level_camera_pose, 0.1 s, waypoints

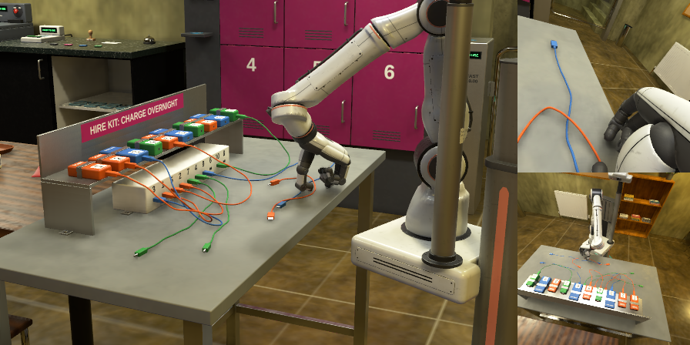R 161 580 1841, -8 98 16, 89 0 45, 21, tips 24 37 154, 24 96 156, 9 62 104, -14 57 94, -30 56 84. Base. Camera 1401, 0 28 96, 100 0 0
R540645710492598516589500545021t500500500i500500500m500500500r500500500l500500500 B500500500

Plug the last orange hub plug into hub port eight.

R539643710492598516589500545014t501506500i500496500m500500501l501499501
